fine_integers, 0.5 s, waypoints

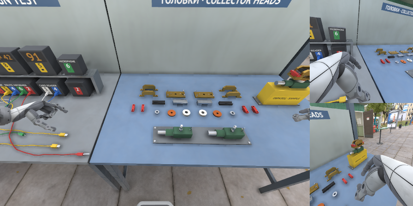R 448 -559 1046, 58 27 -77, 42 -91 0, 15, tips 16 29 122, 18 73 124, 7 47 80, -11 43 71. L 473 422 983, -1 -64 -76, -100 1 0, 52, tips 11 -4 134, 17 -97 135, 7 -47 80, -11 -43 71. Base. Head 0 46. Camera 133 0 1435, 70 0 -72, 0 -100 0
44817,-55908,104616,-27553,-6122,-9986,1506,1607,2869,12236,1774,7276,12364,709,4714,7964,-1077,4310,7079,47339,42168,98257,18051,-18231,6603,5232,1089,-356,13392,1655,-9728,13518,687,-4689,8030,-1061,-4331,7140,0,0,0,-10,8009

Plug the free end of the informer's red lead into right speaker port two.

44838,-55924,104599,-27560,-6121,-9983,1460,1574,2869,12220,1758,7292,12356,708,4706,7945,-1078,4357,7050,39524,38734,88752,17970,-18297,6569,2378,1514,-2388,12237,1714,-7648,12330,685,-4691,8040,-1062,-4308,7084,2,-3,-1,-12,8009
